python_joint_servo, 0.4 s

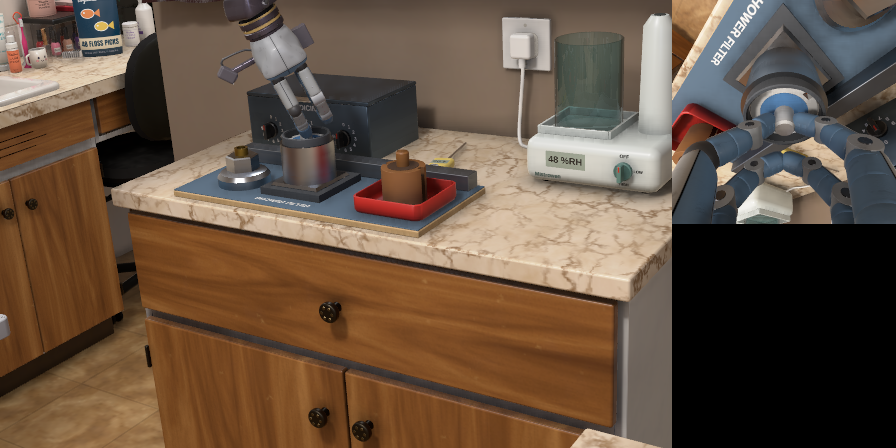R joints 25 25 102 -13 33 -61, 851 -290 113, 27 -26 -93, 69 72 0, 11, tips 19 -12 146, 18 14 146, -18 4 143, -18 -6 143. Torso joints 389. Camera -345 -1205 517, 75 56 -35, 57 -82 -8
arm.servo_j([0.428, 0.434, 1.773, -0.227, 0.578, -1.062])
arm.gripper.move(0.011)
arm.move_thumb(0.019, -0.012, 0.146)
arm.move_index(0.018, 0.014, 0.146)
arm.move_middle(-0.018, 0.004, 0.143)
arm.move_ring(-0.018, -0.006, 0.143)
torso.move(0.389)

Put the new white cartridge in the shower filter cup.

arm.servo_j([0.427, 0.450, 1.789, -0.242, 0.549, -1.047])
arm.gripper.move(0.000)
arm.move_thumb(0.018, 0.013, 0.132)
arm.move_index(0.018, -0.022, 0.125)
arm.move_middle(-0.018, -0.022, 0.126)
arm.move_ring(-0.018, 0.021, 0.126)
